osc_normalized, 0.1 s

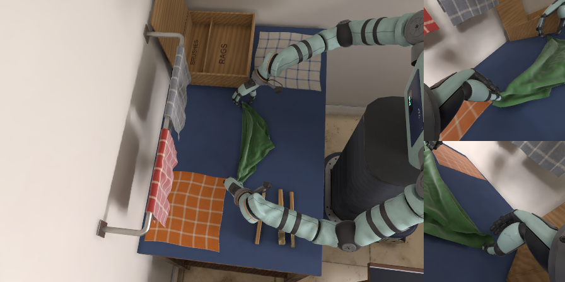R 603 -144 27, 8 18 -98, 93 34 14, 30, tips 13 18 104, 18 61 105, 4 61 105. L 605 177 37, -3 -37 -93, -90 42 -14, 0, tips 12 -38 105, 18 -43 106, 2 -40 106. Base. Camera 519 560 1364, 13 -37 -92, -99 -12 -9

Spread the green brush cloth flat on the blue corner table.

[-0.003, -0.007, 0.042, -0.019, -0.007, -0.007, 0.25, 0.000, 0.000, 0.000, 0.000, 0.000, 0.000, 0.000, 0.000, 0.000, 0.000, 0.000, 0.000, 0.000, 0.000, 0.000, 1.00, 0.000, 0.000, 0.000, 0.000, 0.000, 0.000, 0.000, 0.000, 0.000, 0.000, 0.000, 0.000]
